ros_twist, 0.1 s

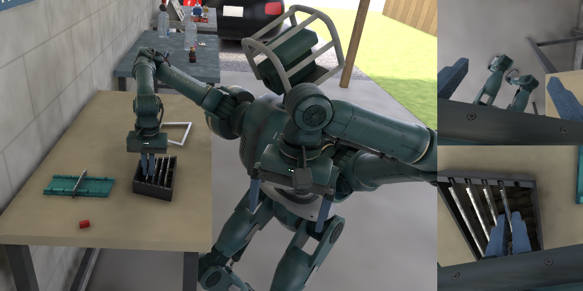R 374 -208 53, -1 0 -100, 77 -64 0, 7. L 395 300 241, 0 0 -100, 47 -88 0, 110. Base. Camera 845 588 656, -60 -64 -48, -75 65 7

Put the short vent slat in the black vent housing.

right_twist: {linear: {x: -0.002, y: -0.002, z: 0.017}, angular: {x: 0.00, y: 0.00, z: 0.00}}
right_gripper: {position: 0.017}
left_twist: {linear: {x: 0.000, y: 0.000, z: 0.000}, angular: {x: 0.00, y: 0.00, z: 0.00}}
left_gripper: {position: 0.110}
cmd_vel: {linear: {x: 0.000, y: 0.000}, angular: {z: 0.00}}
